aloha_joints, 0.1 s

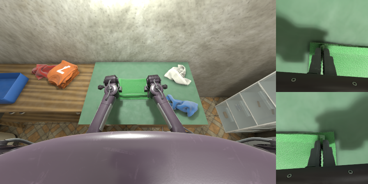R joints 9 -3 -21 83 15 -87 -84, 499 -87 31, 10 1 -99, -99 -1 -10, 4. L joints 6 -1 -15 87 24 -87 -99, 497 155 31, 10 0 -99, 99 1 10, 4. Torso joints 796. Base. Head 0 60. Camera 122 0 730, 50 0 -87, 0 -100 0
[0.110, -0.020, -0.254, 1.515, 0.425, -1.521, -1.736, 0.03, 0.157, -0.047, -0.374, 1.455, 0.254, -1.516, -1.461, 0.03, 0.796, 0.000, 0.000, 0.000, -0.002, 1.048]

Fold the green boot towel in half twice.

[0.111, -0.021, -0.253, 1.515, 0.425, -1.523, -1.736, 0.17, 0.154, -0.046, -0.373, 1.457, 0.254, -1.516, -1.462, 0.12, 0.796, 0.000, 0.000, 0.000, -0.003, 1.048]
